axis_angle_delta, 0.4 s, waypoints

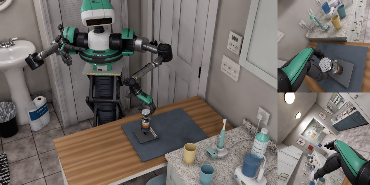R 525 -22 626, 43 90 0, 90 -43 -3, 96, tips 15 -12 123, 21 106 124, 4 106 125, -13 107 122, -28 104 102. L 474 349 208, -1 0 -100, -20 -98 0, 51, tips 15 -15 124, 24 -81 125, 6 -79 124, -10 -40 60, -21 -40 54. Base. Camera 1957 416 1390, -82 -6 -57, -7 100 -1

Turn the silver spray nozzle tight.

right position: 0.1 0.1 0.0; rotation: -0.32 0.76 -0.56 0.1
left position: 0.0 -0.1 -0.4; rotation: -0.01 0.01 -1.00 47.1; gripper: 3.6; thumb: 0.1 -2.1 -0.4; index: -0.1 1.2 -0.1; middle: 0.0 0.9 -0.2; ring: 0.0 0.0 -0.1; little: 0.0 -0.1 -0.2
base: 0.0 0.0 0.0
